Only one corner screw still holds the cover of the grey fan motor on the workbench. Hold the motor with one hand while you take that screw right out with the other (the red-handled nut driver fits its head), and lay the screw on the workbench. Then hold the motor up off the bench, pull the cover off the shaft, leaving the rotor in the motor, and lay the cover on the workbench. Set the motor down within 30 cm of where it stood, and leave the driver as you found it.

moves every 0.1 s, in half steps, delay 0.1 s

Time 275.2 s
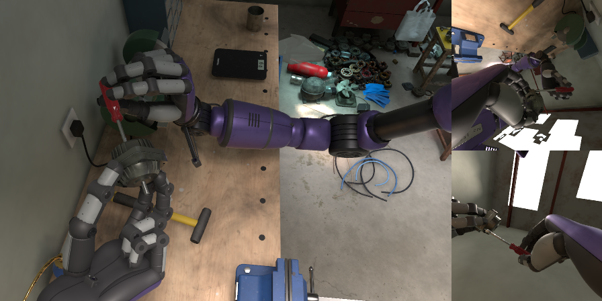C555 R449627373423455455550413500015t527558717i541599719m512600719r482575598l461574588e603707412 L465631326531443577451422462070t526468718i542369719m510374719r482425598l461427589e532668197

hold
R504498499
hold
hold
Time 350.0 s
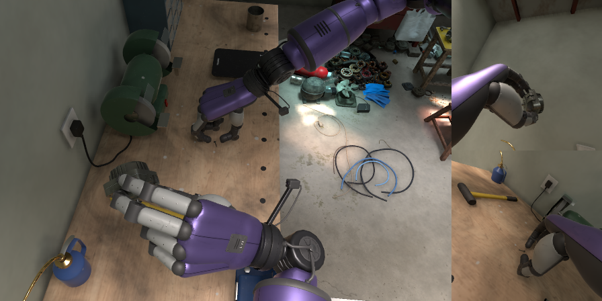C555 R498744433487599492402486484014t530552695i530608698m511575625r483573610l462570598e646625486 L465648330412512545534581547070t525468718i542370719m510374719r482425598l461427589e527660196

Rt500499501m500500504r500500504l500500503
R506494500t500500501m500501503r500499503l500500503
R504482501t500501501r500499502
R504460499t500503501r500498502l501499502
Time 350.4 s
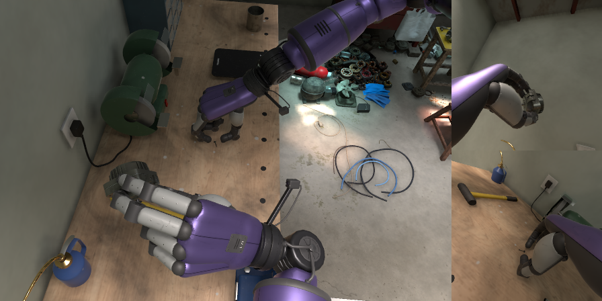C555 R498743434487599492402486484014t530552696i530608698m511576629r483572614l462570602e646624487 L465648330412512545534581547070t525468718i542370719m510374719r482425598l461427589e527660196

R503442497t500504500
R503430487l501499501
R500426475l501499501
R495424466t500501500
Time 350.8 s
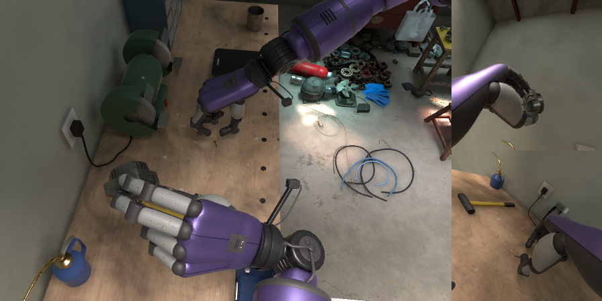C555 R498729431486599492402485484010t530556696i530608698m511576630r483571615l462568604e648617488 L465648330412511545534582547070t525468718i542370719m510374719r482425598l461427589e527660196

R495428466
R498452476 L504496499
R502480491
hold
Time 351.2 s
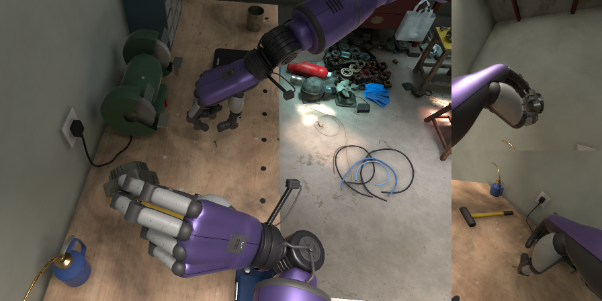C555 R496719426487599493402486484010t530556696i530608698m511576630r483570616l463568604e648615488 L465648330411511545534581547070t525468718i542370719m510374719r482425598l461427589e527660196

hold
hold
hold
Rt499499501i500502502m499500501
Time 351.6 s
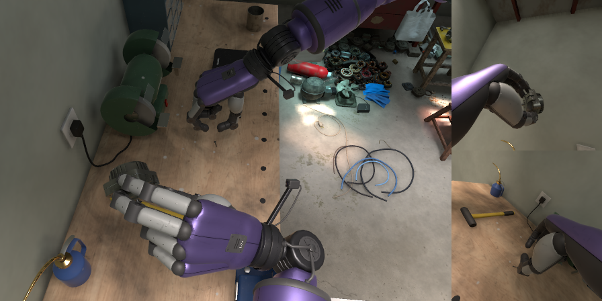C555 R496719426487599492402486484010t530556696i530608698m511576630r483570616l463568604e648615488 L465648330412512545534581547070t525468718i542370719m510374719r482425598l461427589e527660196

Rt499489510i498516513m499500514
Rt498464522i500540522m497513551
Rt498440519i505559516m498558579
Rt498444507i510547505m499590565
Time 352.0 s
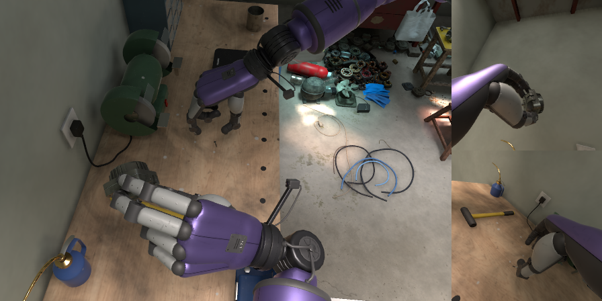C555 R496719426487599492402486484081t527518719i530653721m508595689r483570616l463568604e648615488 L465648330412512545534581547070t525468718i542370719m510374719r482425598l461427589e527660196

Rt499466498i510524499m503577530
R504498501t500485497i507512498m503543504
Rm502522500
hold
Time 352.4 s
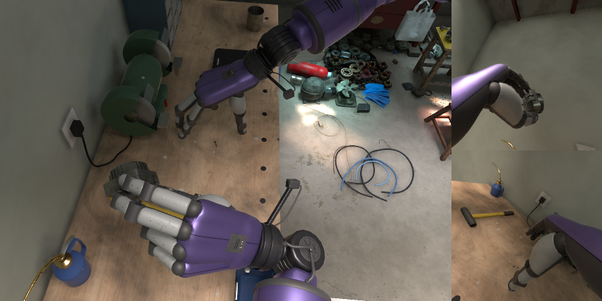C555 R496719426487599492402486484168t527482716i541681719m511678719r483570616l463568604e648615488 L465648330412512545534581547070t525468718i542370719m510374719r482425598l461427589e527660196

hold
hold
hold
R499468482490502494500t499509501i500495500m500494500
R494438462482504486500t499516501i500488500m500487500
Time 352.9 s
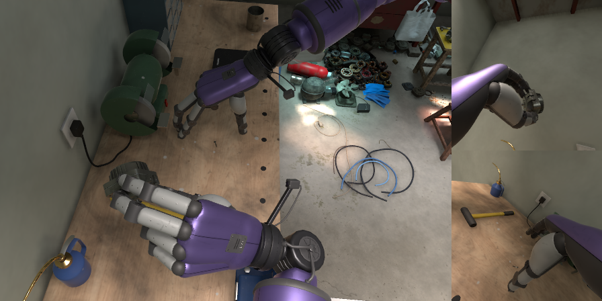C555 R496718425488599489402487485168t527484717i541679720m511681719r483570616l463568604e647615488 L465648330412512545534582547070t525468718i542370719m510374719r482425598l461427589e527660195

R490422455479504483500t500515501i500490500m500488500
R492426453479502483500t500512500i500495498m500487500
R490428455477502483500t500512500i500491499m500488500
R490426455475502484500t500512500i500489500m500488500
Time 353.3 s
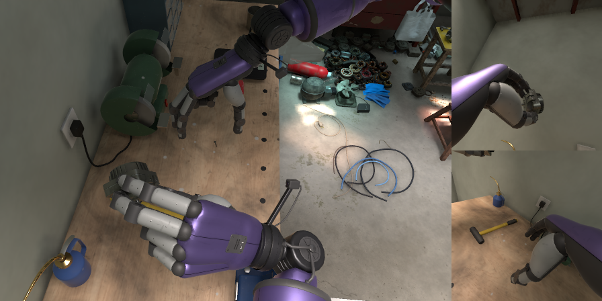C555 R495703414501596474401498489134t526504718i541665719m511663719r483570616l463568604e642619487 L465648330412512545534581547070t525468718i542370719m510374719r482425598l461427589e527660195

R491426457477502483500t500512500i500488500m500488500
R490428455477502485500t500511500i500488500m500488500
R486432456477502485500t500510500i500488500m500488500
R480434456477502483500t500502500i500489500m500495500
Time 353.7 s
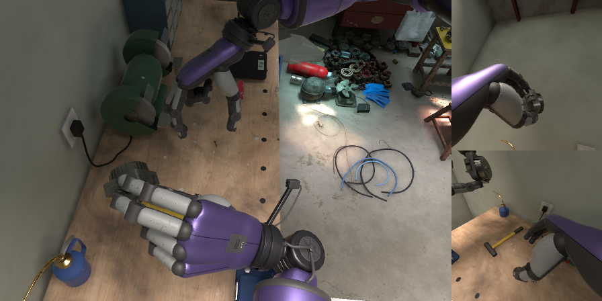C555 R493688403511590458401508490103t526519718i541648719m511647719r483570616l463568604e634625485 L465648330412512545534581547070t525468718i542370719m510374719r482425598l461427589e527660195

R470436456475504484500t500502500i500495500m500495500
R462440456475504484500t500499500i501500500m500499500
R458446459477502483500t500504500i501500500m500497500r500500498l501501498
R454448460477502483500t499500500i500499500m500499500r499500500l501500500
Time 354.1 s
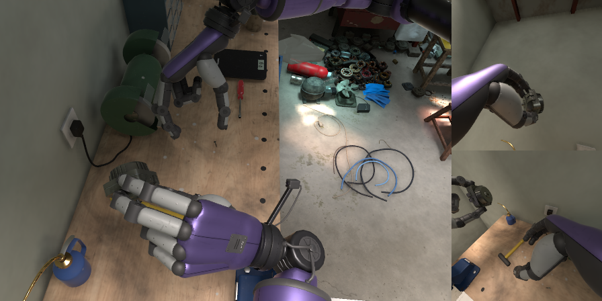C555 R485675394522579442402520490097t527520718i542644719m511643719r483570615l463568604e619633480 L465648330412512545535581547070t525468718i542370719m510374719r482425598l461427589e527660195

R448450460477504483500t500504500i499497500m500498500r500500499l500500499
R444452461477504485500t500499500i499500500m500500501r500500501l500500501
R444452461477504485500t500501500i500499500m500499500
R446454460478506487500t500499500i501500500e400518444
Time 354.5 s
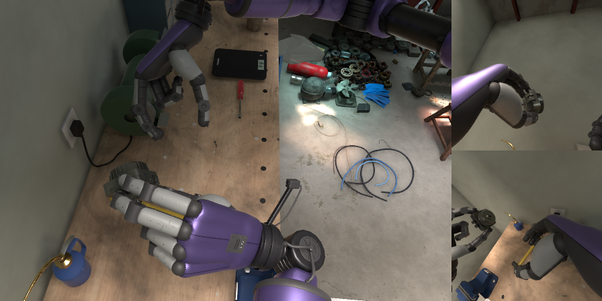C555 R474664385531564429406531487094t526522718i541642719m511642720r483570615l463568604e600639471 L465648330412512545535581547070t525468718i542370719m510374719r482425598l461427589e527660196

R446454459480506487500e404512443 Lt506449486
R446454459479506485500e405510438
R446454459477506485500m500501500
R449456458478506487500
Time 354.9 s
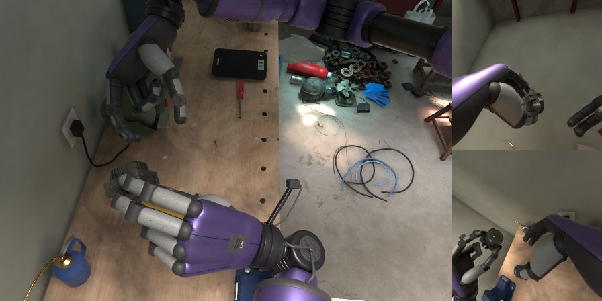C555 R463654376536549420410539483094t526522718i542642719m511642719r483570616l463569604e588640464 L465648330412512545534581547070t525468718i542370719m510374719r482425598l461427589e527660196

R458462457482506488500
R468468457485506490500
R478474454488506493500
R484480455490504494500
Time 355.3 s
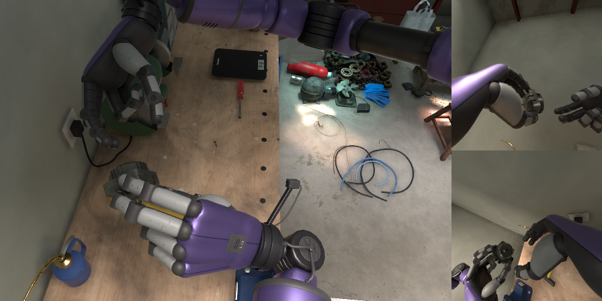C555 R454646367539533414414546479095t526522718i542642719m511642719r483570616l463569604e575641455 L465648330412512545534581547070t525468718i542370719m510374719r482425598l461427589e527660196

R494484454493504498500
R502490454
R511494449
R512496453500502500500e477504475
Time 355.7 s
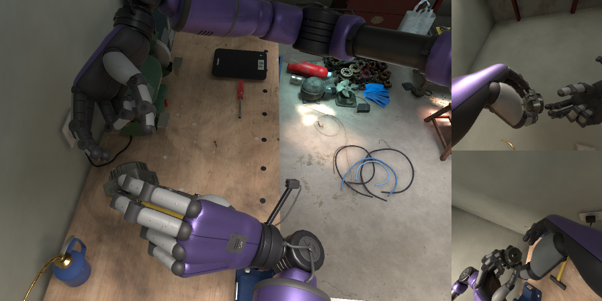C555 R452643355538529412414547478095t526522718i542642719m511642719r483570616l463569604e571644450 L465648330412511545534581547070t525468718i542370719m510374719r482425598l461427589e527660196

R509498471e480500478
hold
R503498503
hold
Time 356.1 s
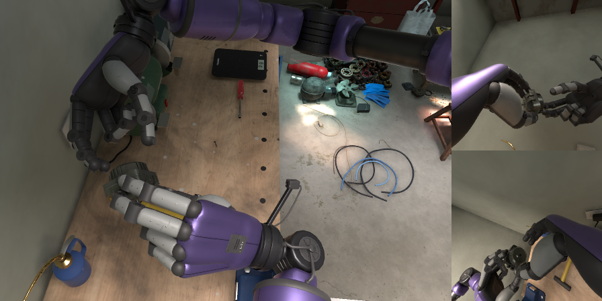C555 R453643351538529412414547479095t526522718i542642719m511642719r483570616l463569604e571643450 L465648330412512545534581547070t525468718i542370719m510374719r482425598l461427589e527660195

hold
hold
R509502485
R513508470
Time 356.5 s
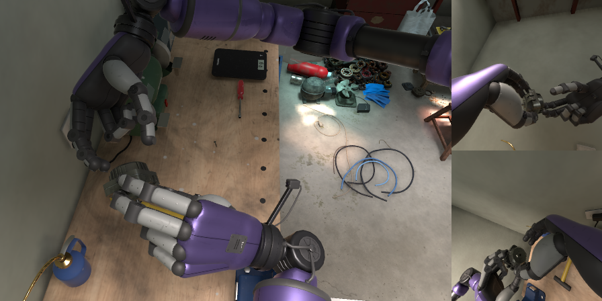C555 R453643351538529412414547479095t526522718i542642719m511642719r483570616l463569604e572644451 L465648330412512545534581547070t525468718i542370719m510374719r482425598l461427589e527660195

R516512460
R516510460
R515508471
R511504480
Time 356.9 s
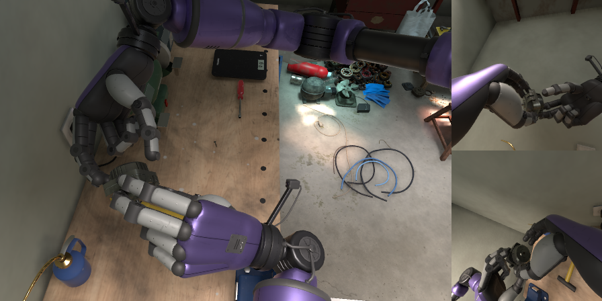C555 R456646343538529412414547479095t526522718i542642719m511642719r483570616l463569604e572647450 L465648330412512545534581547070t525468718i542370719m510374719r482425598l461427589e527660195

R508500490
hold
hold
Rt500504500i500496500m500496500
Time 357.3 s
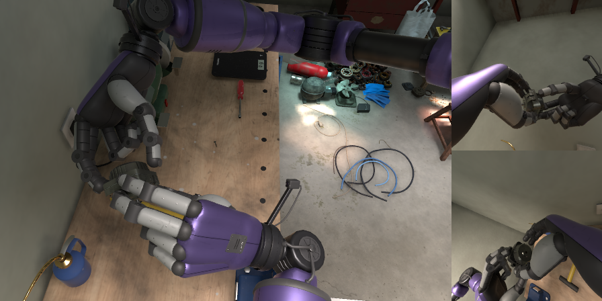C555 R456647341538529412414547479095t526522718i542642719m511642719r483570616l463569604e573647450 L465648330412512545534581547070t525468718i542370719m510374719r482425598l461427589e527660196

Rt500505500i500495500m500495500
Ri500495500m500495500
Rt500504500i500495500m500495500
Rt500504500i500495500m500495500
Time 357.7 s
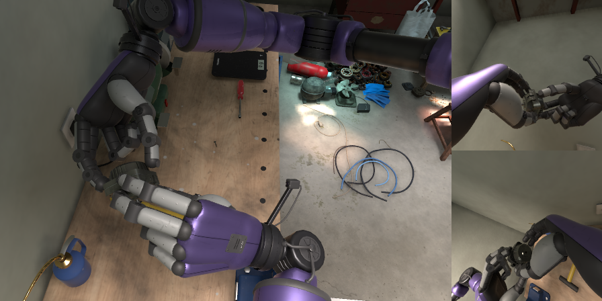C555 R456647341538529412414547479083t526527718i542636719m511636719r483570616l463569604e572647450 L465648330412512545534581547070t525468718i542370719m510374719r482425598l461427589e527660196

Rt500504500i500495500m500495500
Rt500504500i500495500m500495500
Rt500499500i500495500m500495500
Rt500499500i500495500m500495500
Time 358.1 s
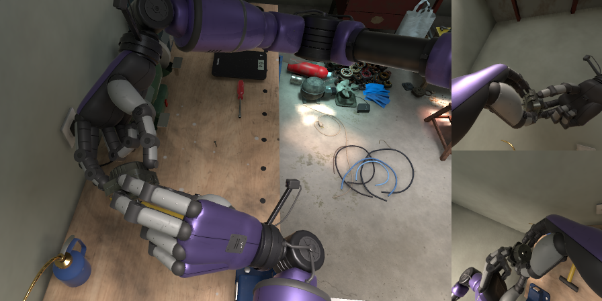C555 R456647341538529412414547479073t526530718i542629719m511629719r483570616l463569604e573647450 L465648330412512545534581547070t525468718i542370719m510374719r482425598l461427589e527660196

Ri500495500m500495500
Ri499500500m500495500
Rt500510499i499496499m500497499r500500499
Rt502530495i498487497m500489496r500501496l501501497
Rt503547489i498478495m499481493r500500495l501501495
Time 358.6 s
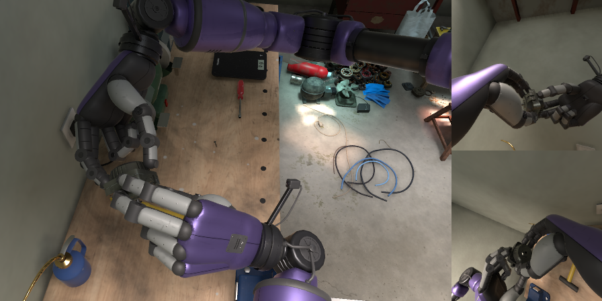C555 R456647341538529412414547479068t526531718i541626719m511625719r483571614l463569603e572647450 L465648330412512545534581547070t525468718i542370719m510374719r482425598l461427589e527660195

Rt504550487i497475494m499477492r500500495
Rt504551487i497473494m499475492r500500495l501501496
Rm500475492r500501495l501501496
Rt504551486r500501495l501501496
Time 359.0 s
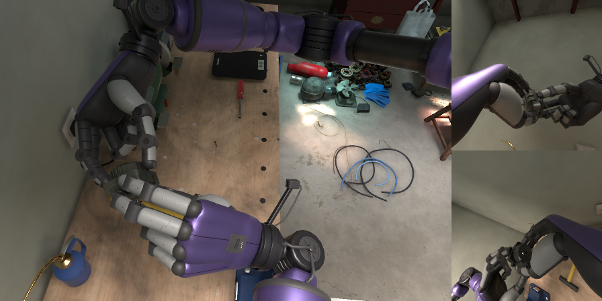C555 R456647342538529412414547479066t526532718i542625719m510625719r483571607l463570597e573647450 L465648330412512545534581547070t525469718i542370719m510374719r482425598l461427589e527660196

Rr500501495l500501496
Rr499501495l500501496
Rr499501495l500501496
hold
